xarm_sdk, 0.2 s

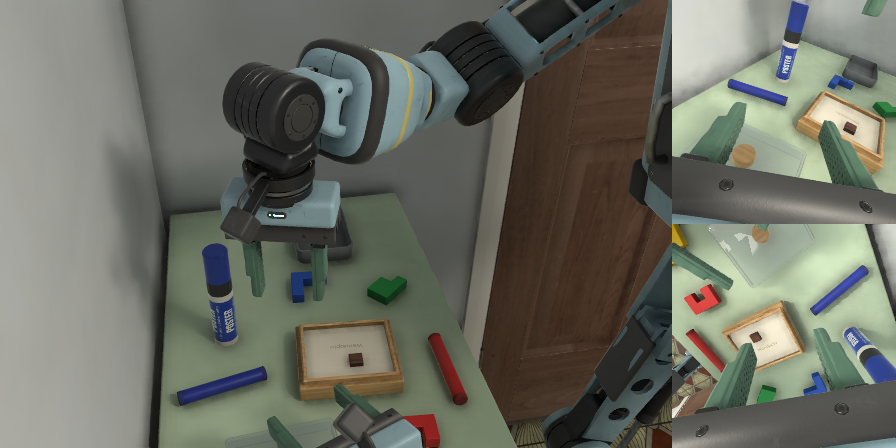R 540 -26 946, -2 1 -100, 95 -30 -2, 55. L 532 69 847, 36 -90 -25, -93 -37 0, 70. Base. Camera 584 527 1405, -14 -81 -57, -98 18 -1
right.set_servo_cartesian([540.1, -25.8, 945.8, -179.0, -0.1, 72.6])
right.set_gripper_position(429)
left.set_servo_cartesian([531.9, 69.2, 847.2, 179.5, -75.5, -67.6])
left.set_gripper_position(541)
base.move(0.0, 0.0, 0.0)

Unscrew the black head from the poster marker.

right.set_servo_cartesian([540.6, -25.8, 945.4, -179.0, -0.2, 72.6])
left.set_servo_cartesian([531.9, 69.6, 847.0, 179.3, -75.5, -67.4])
base.move(1.0, 1.0, -0.3)
